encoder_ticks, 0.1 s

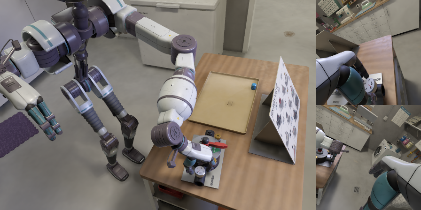R joints 104 94 -43 126 -88 88 -146, 496 -455 1293, 0 0 -100, 100 0 0, 119, tips 21 -14 152, 30 130 154, 6 130 155. L joints 105 3 -93 69 48 -97 113, 837 -128 904, 0 -2 -100, -70 -72 2, 30, tips 21 -23 153, 22 -93 155, 9 -54 92. Torso joints 464. Base. Camera 1124 -569 1795, -52 49 -69, 76 64 -12
3229,3117,1563,3486,1047,3048,383,119,21,-14,152,30,130,154,6,130,155,3242,2080,991,2836,2600,945,3336,30,21,-23,153,22,-93,155,9,-54,92,464,0,0,2048

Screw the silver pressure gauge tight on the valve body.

3229,3117,1563,3487,1047,3047,384,119,21,-14,152,30,130,154,6,130,155,3232,2033,1002,2759,2611,869,3421,30,22,-23,153,21,-93,155,9,-55,92,464,0,0,2048
